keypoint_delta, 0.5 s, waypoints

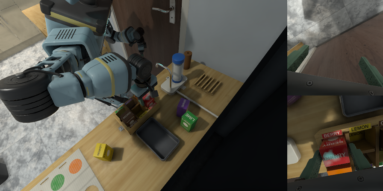R -63 524 355, 0 100 0, -73 1 -69, 58. L -125 768 1001, 0 100 0, -3 0 100, 110. Base. Camera 1399, -12 81 58, 99 15 0

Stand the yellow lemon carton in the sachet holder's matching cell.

R495465496500500498500500498 B500500500
